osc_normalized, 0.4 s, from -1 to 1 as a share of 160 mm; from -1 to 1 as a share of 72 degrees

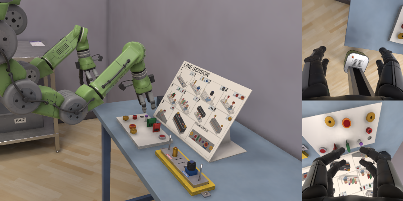R 596 46 120, 31 20 -93, 1 98 21, 35, tips 19 -26 147, 18 25 147, -18 26 147, -18 -26 147. L 406 338 106, 19 -10 -98, 28 -95 15, 126, tips 18 74 147, 18 -74 147, -18 -74 147, -18 74 147. Base. Camera 231 -1022 598, 31 87 -38, 95 -31 6

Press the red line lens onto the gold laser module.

[-0.066, 0.500, -0.117, -0.096, -0.137, 0.343, 0.45, 0.000, 0.000, 0.000, 0.000, 0.000, 0.000, 0.000, 0.000, 0.000, 0.000, 0.000, 0.000, 0.000, 0.002, -0.001, 0.000, 0.000, 0.000, -1.00, 0.000, 0.000, 0.000, 0.000, 0.000, 0.000, 0.000, 0.000, 0.000, 0.000, 0.000, 0.000, 0.000, 0.000, 0.000]
